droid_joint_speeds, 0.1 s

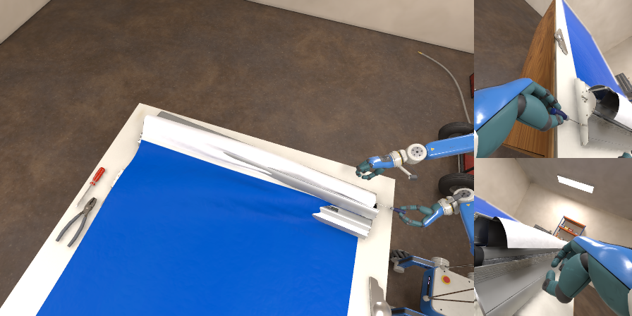R joints 69 30 -77 46 -22 4 120, 826 -48 67, 39 44 -81, 80 28 54, 2, tips 18 34 106, 18 60 108, 7 43 74. L joints 68 12 -90 79 18 -105 -129, 624 1 25, 98 0 -21, 11 -86 50, 8, tips 15 -36 125, 24 -59 125, 7 -57 125. Torso joints 662. Base. Camera 1073 708 1161, 19 -49 -85, -91 -41 4

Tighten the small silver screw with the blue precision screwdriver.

[0.00, 0.01, 0.01, 0.01, 0.00, 0.00, 0.00, 0.97, 0.000, 0.000, 0.000, 0.000, 0.000, 0.000, 0.000, 0.000, 0.000, -0.55, 0.65, 0.72, 0.81, -0.10, 1.04, 1.07, 1.00, 0.000, 0.000, 0.000, 0.000, 0.000, 0.000, 0.000, 0.000, 0.000, 0.000, 0.000, 0.000, 0.00]
